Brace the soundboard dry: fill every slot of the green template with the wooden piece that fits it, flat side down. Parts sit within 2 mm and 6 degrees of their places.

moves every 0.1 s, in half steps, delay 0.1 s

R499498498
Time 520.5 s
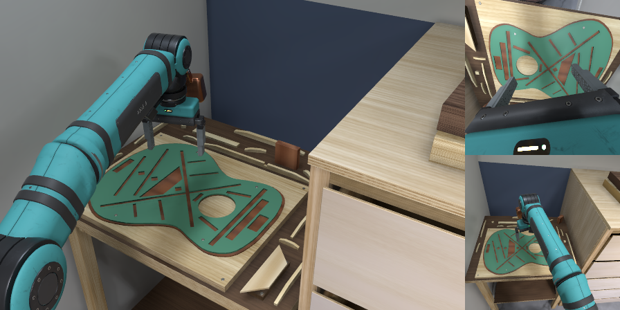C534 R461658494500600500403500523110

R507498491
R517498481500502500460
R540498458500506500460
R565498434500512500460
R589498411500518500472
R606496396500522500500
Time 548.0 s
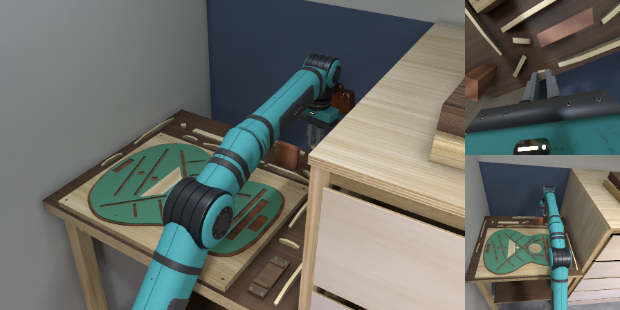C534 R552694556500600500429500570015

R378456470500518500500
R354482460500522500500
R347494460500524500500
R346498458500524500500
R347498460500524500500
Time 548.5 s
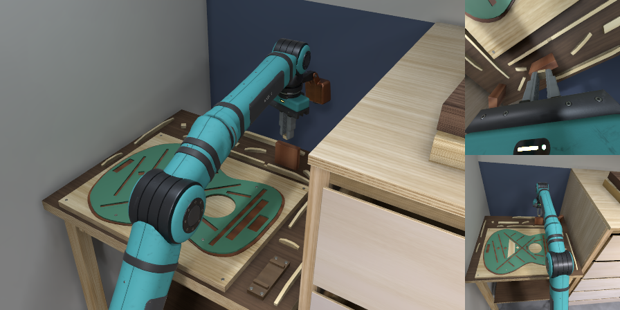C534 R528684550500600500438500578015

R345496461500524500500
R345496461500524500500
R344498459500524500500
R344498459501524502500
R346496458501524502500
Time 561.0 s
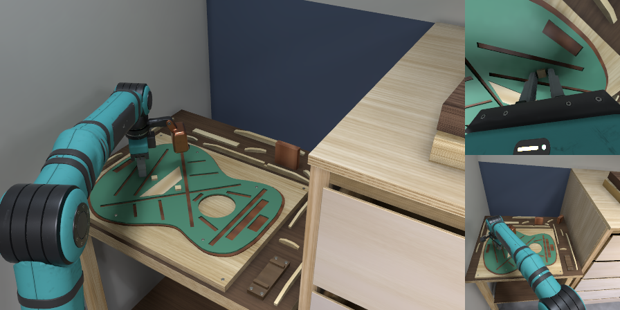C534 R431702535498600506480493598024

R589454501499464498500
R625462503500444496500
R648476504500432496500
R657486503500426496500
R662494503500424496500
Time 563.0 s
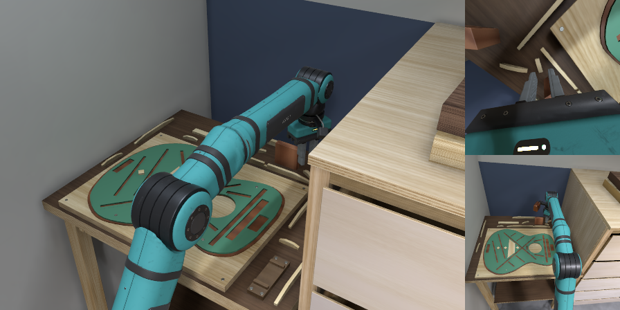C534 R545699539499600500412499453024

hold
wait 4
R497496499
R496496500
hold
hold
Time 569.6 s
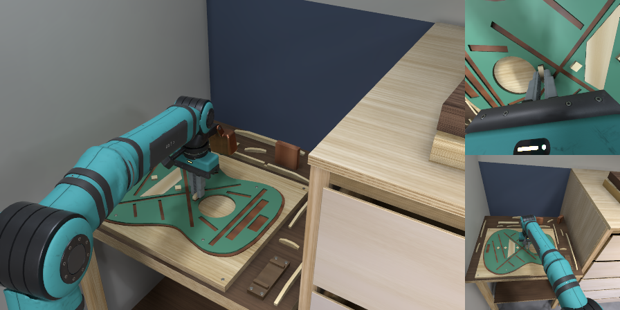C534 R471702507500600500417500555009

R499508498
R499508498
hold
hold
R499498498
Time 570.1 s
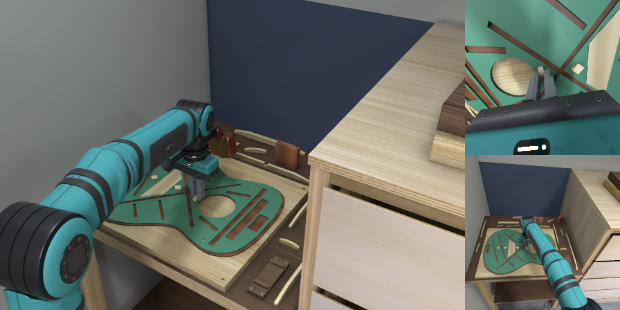C534 R471703508500600501417500555009

hold
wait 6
R499498498500500500510
R499500498500500500508
hold
R500500496
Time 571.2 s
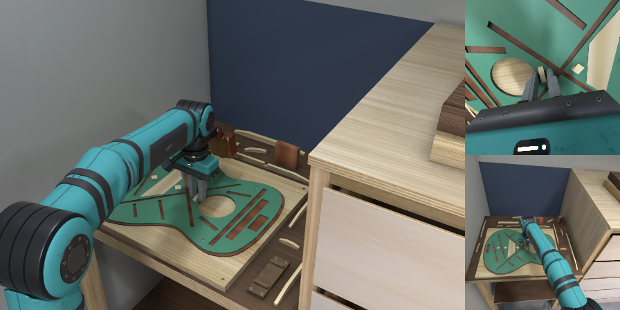C534 R471704508500600500417500555017

hold
hold
R499500498
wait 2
R502486503
R507472512500502500500
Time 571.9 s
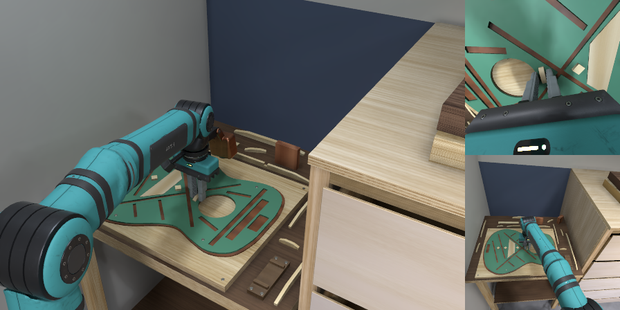C534 R471704507500600500417500555017

R525458539500518500500
R543454570500536500500
R564462601500556500500
R575474620500566500507
R583486630500572500500
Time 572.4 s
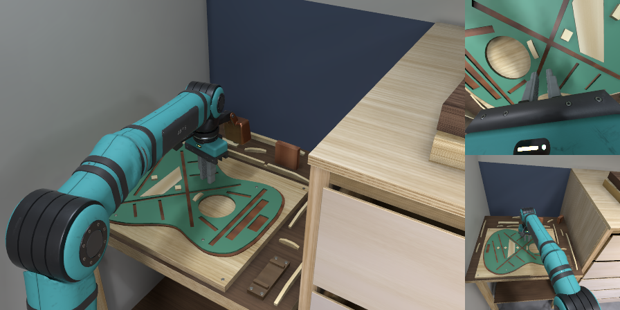C534 R478696520500600500431500572017

R584494632500574500500
R583498634500574500500
R583500634501574497500
R583500634501574497500
R583502630502572499500
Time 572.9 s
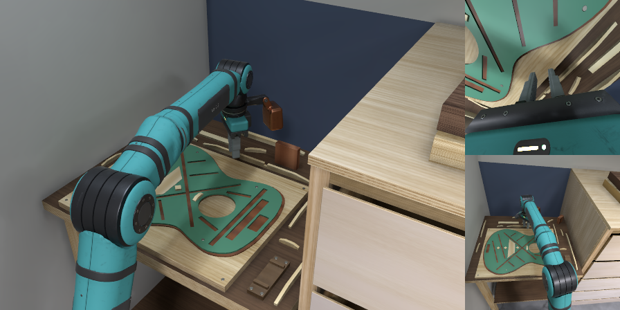C534 R496695548500600500477500597024

R572510615500564500500
R561520596500552500500
R540528565500534500500
R521528536
R508518514502506499500
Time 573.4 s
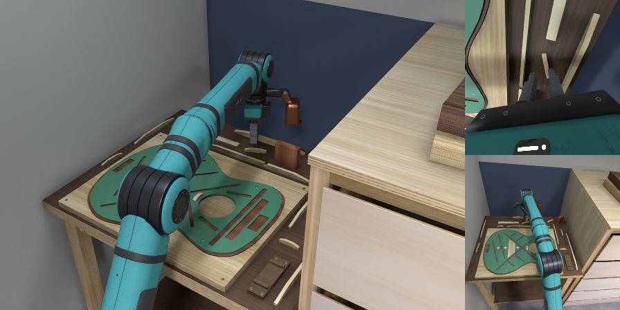C534 R510699569500600499516501599024

hold
hold
hold
R497512499
R497524499
R497534499
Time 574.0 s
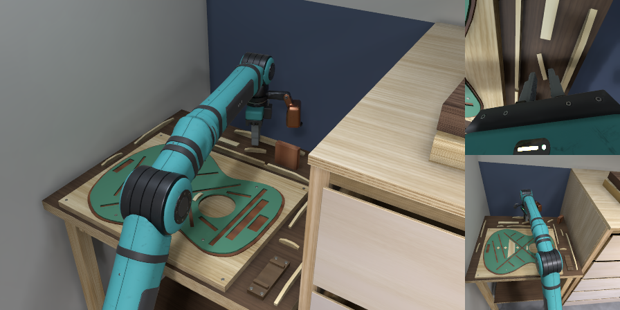C534 R511701570500600500517500599024

R499534498
R498528497
R498520497
hold
hold
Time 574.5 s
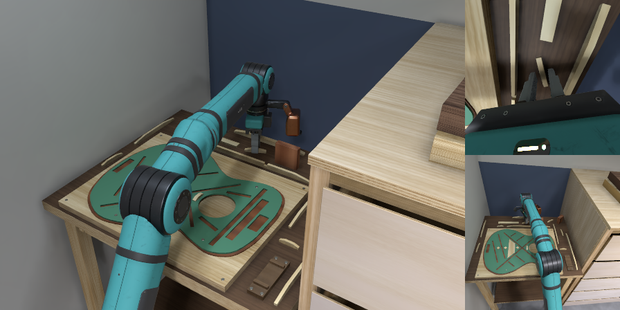C534 R510708570500600500517500599024

hold
hold
R499498498500500500476
hold
hold
hold
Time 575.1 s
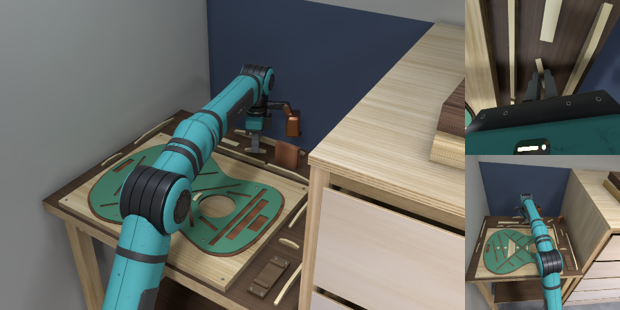C534 R510709570500600500517500599009

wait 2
R496482498
R494466490500502500500
R484446465500506500500
R476432435500512500500
R463434401500520500500
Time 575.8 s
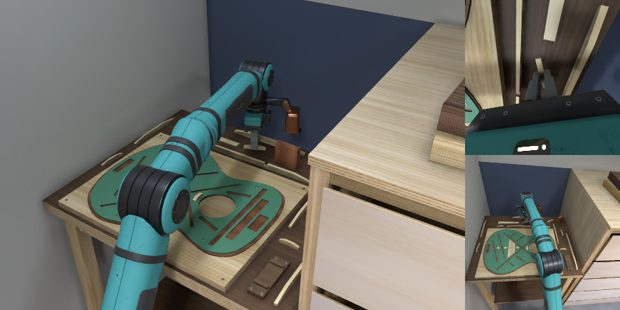C534 R509704567500600500519500598009

R456444377500526500500
R451464364500530500500
R449478358500532500500
R448488356499532498500
R447494355499532498500
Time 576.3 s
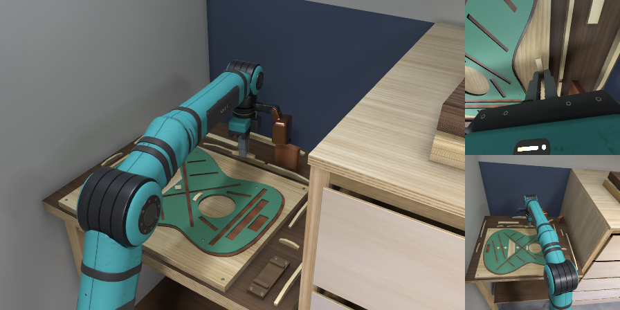C534 R500695541500600501538499593009

R447496355498532501500
R447498355498532501500
R447496355498532501500
R446498356498532501500
R446498356500532500500
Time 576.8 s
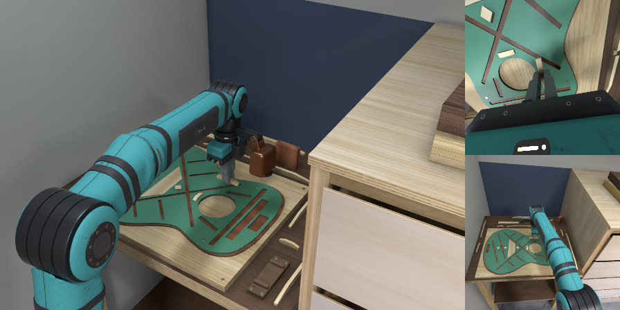C534 R489695511500600500559500581009

R449500361500532500500
R454508374499528498500
R462518395497522499500
R475526429498514501500
R487528461
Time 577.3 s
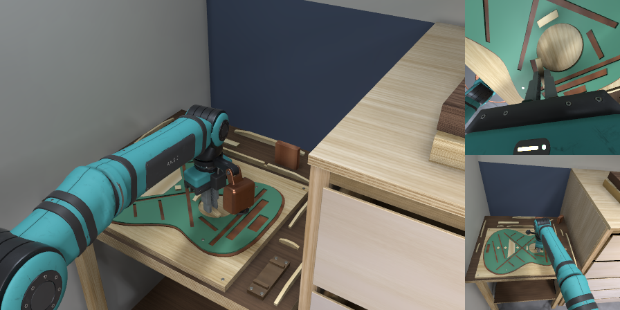C534 R479697485501600501574499567009

R494518482
hold
R498500497
R499498498
hold
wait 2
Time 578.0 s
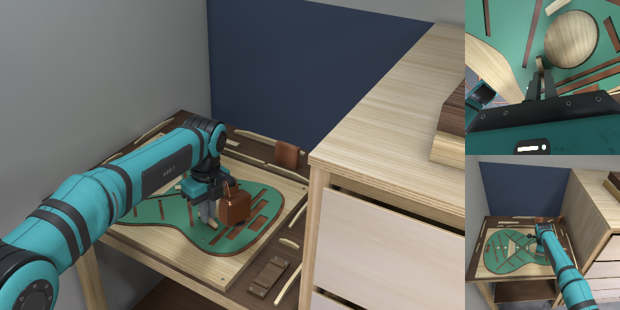C534 R478700482500600500575500566009

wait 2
R499504498
R500510500
R500514500
R500514500
R499512498
R498510497
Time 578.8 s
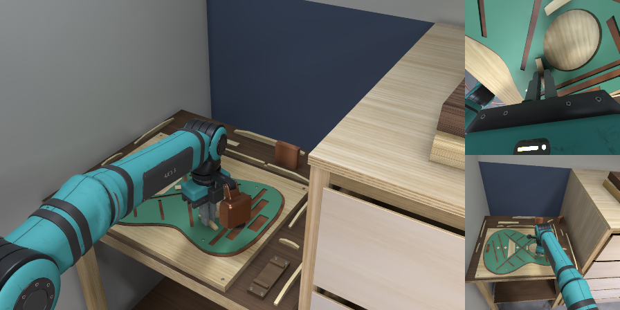C534 R479703482500600500575500566009

hold
R499502498
hold
hold
R499498498
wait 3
R499498498500500500510
R499498498500500500508
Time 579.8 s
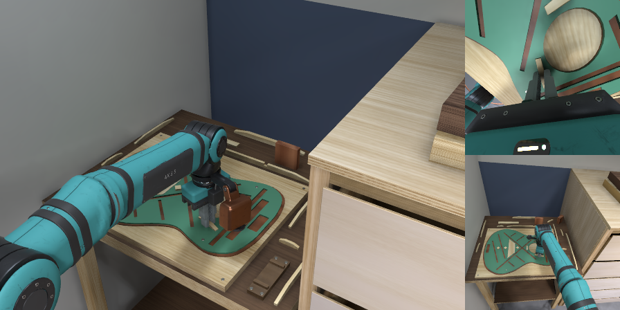C534 R479704482500600500575500566009

hold
hold
hold
hold
R499482498
R503468501500498500500
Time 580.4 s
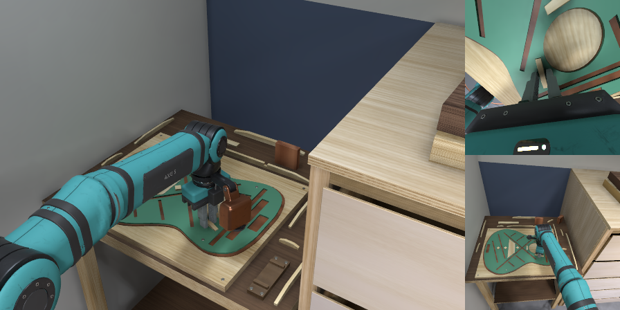C534 R479704482500600500575500566017

R521454516500494500500
R546450535500488500500
R581462564500478500500
R610478584500468500507
R628494596500462500500
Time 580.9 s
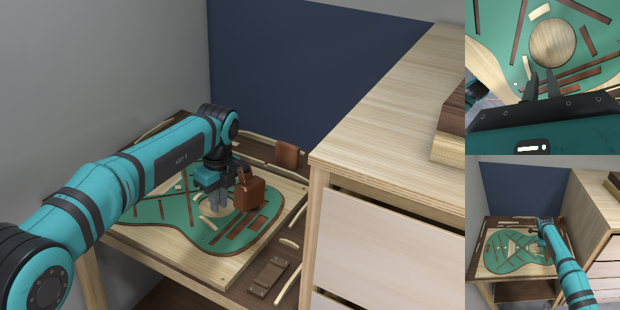C534 R487695489500600500569500572017

R635498599500460500500
R636498601502458499500
R636498601501458497500
R636498601501458497500
R634500602501458497500
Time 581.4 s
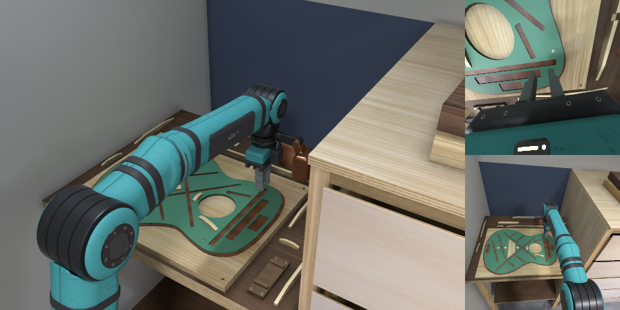C534 R518695512500600499542501591024

R634500602502458499500
R634500602502458499500
R634498602502460499500
R632500599502460499500
R617510589502464499500
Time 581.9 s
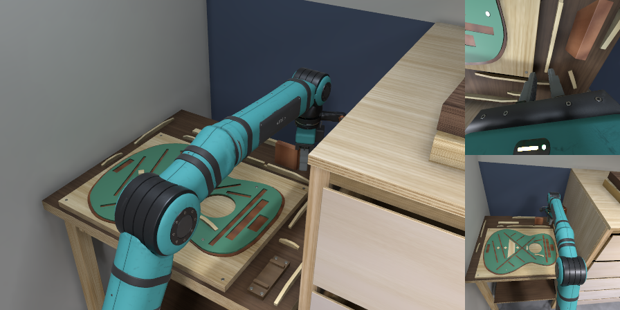C534 R544695531500600499517501599024

R597520575502470499500
R564526550
R535526528
R513518511
hold
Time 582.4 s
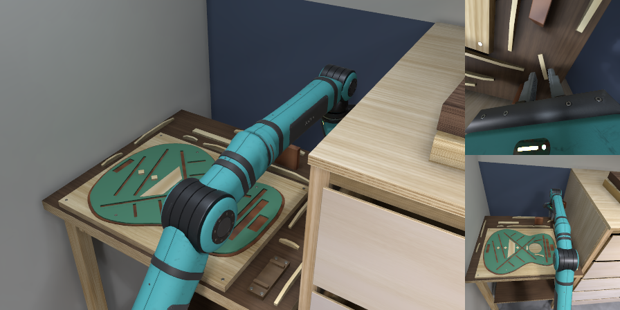C534 R561700544500600500500500600024

hold
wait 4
R496496498
R495496499
hold
hold
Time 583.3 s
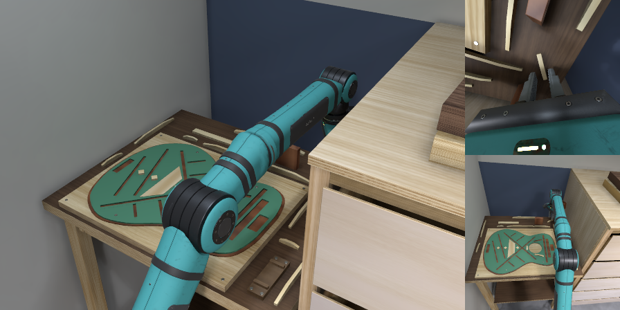C534 R561701544500600500501500600024

hold
R499510498
R499524498
R499534498
R497534499
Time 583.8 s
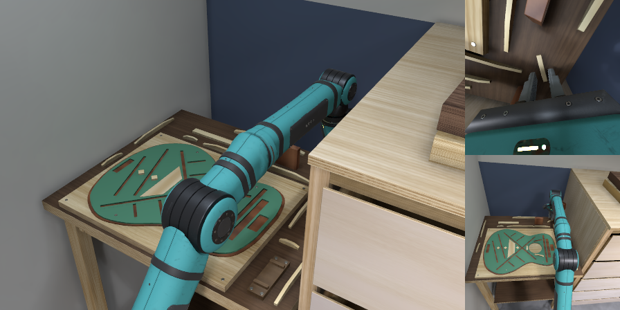C534 R561703544500600500501500600024

R496528498
R497518499
hold
R499502498
hold
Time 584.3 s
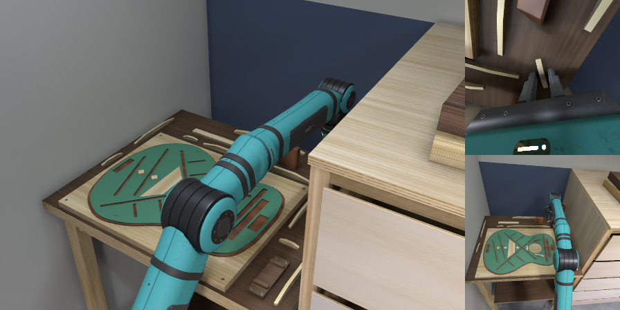C534 R561709544500600500501500600024

hold
hold
R497496499500500500476
hold
hold
hold
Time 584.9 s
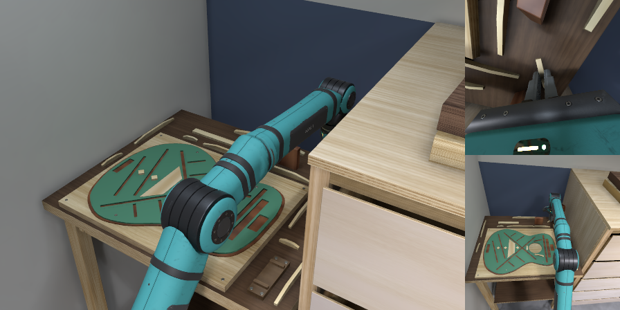C534 R561709544500600500501500600009

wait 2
R495482496
R489466493
R463442480500504500500
R433430465500508500500
R400432448499512498500
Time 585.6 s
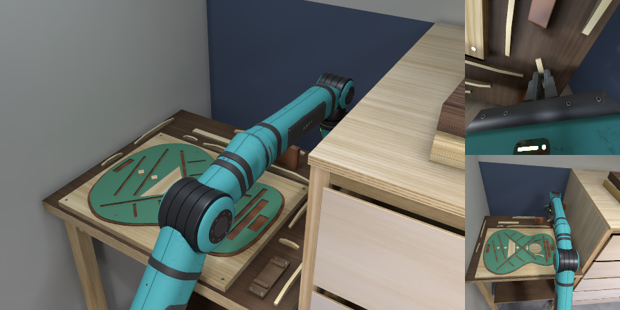C534 R558703543500600500502500600009

R378444435499516498500
R367464427500520500500
R360478424500522500500
R358490423500522500500
R355494423500520500500
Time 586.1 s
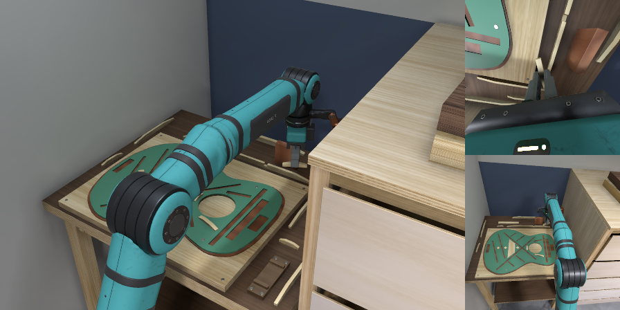C534 R532694529501600500515500599009

R355498423500520500500
R360500424499520503500
R376508431499518503500
R395518443498514501500
R429526463500510500500
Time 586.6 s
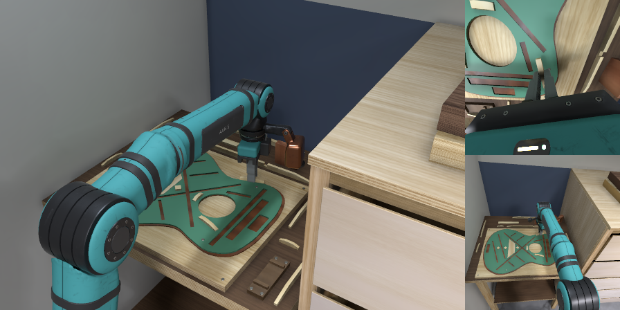C534 R504695514500600500529500596009

R459526478
R485518490
R494508494
hold
hold
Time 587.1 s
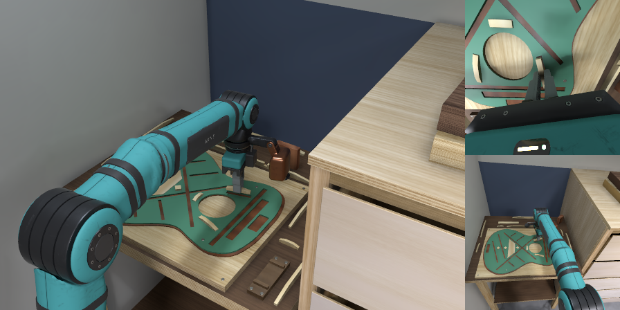C534 R497700510500600500532500595009

hold
hold
hold
hold
hold
hold
R500498500
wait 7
R499504498
R499510498499500503500
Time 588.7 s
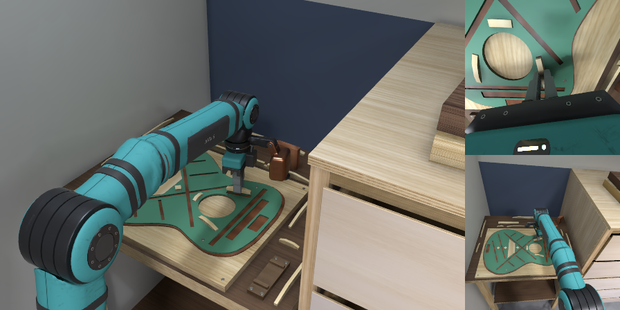C534 R497700510500600500532500595009

R499514498
R499514498
R499510498
R499508498
hold
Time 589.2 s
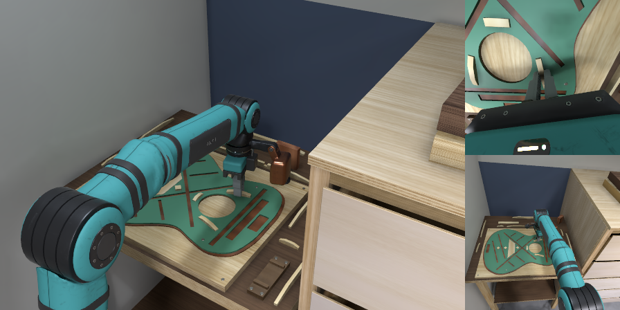C534 R497703511499600500532501595009

hold
hold
R496500498500500500510
R496500498500500500508
hold
R499498498
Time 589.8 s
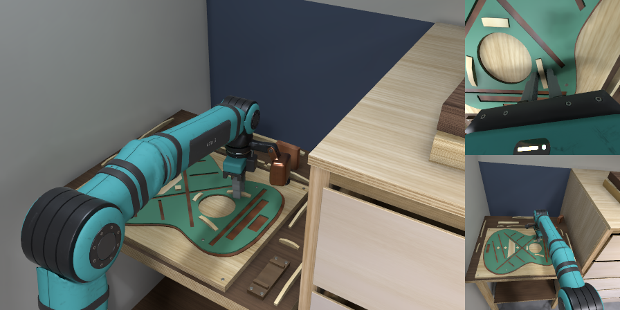C534 R497704510499600500532501595017

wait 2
R499484498
R498470504
R490454531500502500500
R483450566500506500500
R475462603500510500500
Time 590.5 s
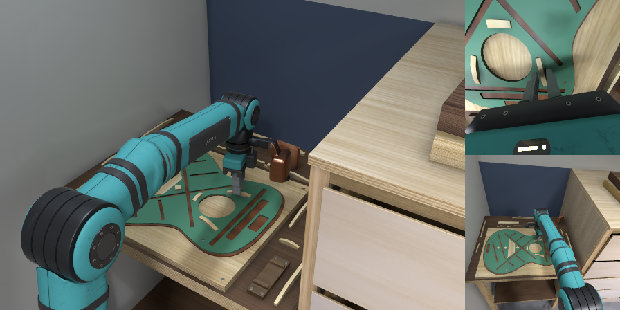C534 R497700512499600500532501595017

R468480628500512500517
R465492639500514500500
R462496645502514499500
R462498645502514499500
R462498645502514499500
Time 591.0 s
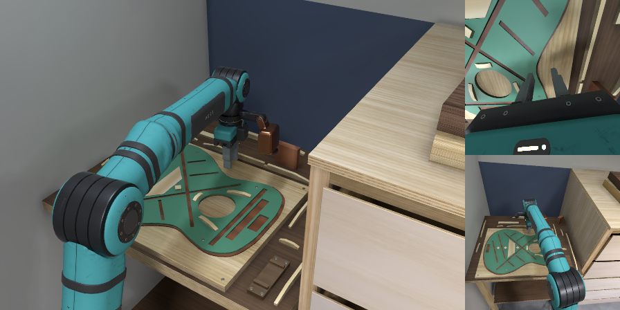C534 R491695537500600499540501592034

R464500644500514500500
R465500646500514500500
R465500646503514501500
R466502640503514501500
R469510625503512501500
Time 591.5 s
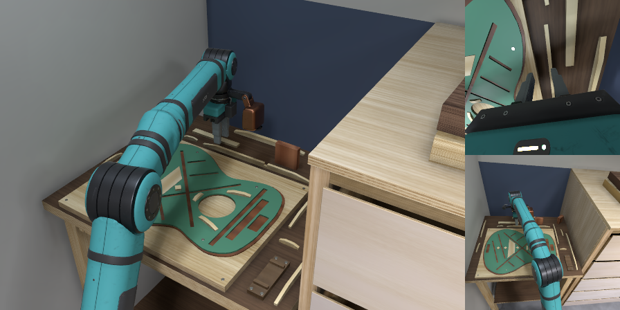C534 R484695568500600499549501587034

R475520603500510500500
R482528568
R489528537
R496518514503502501500
hold
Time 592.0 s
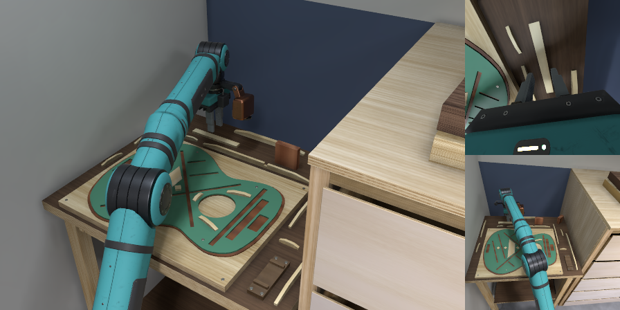C534 R479700588500600499555501584034

hold
R499498498500500500500
hold
hold
R501512497
R501526497
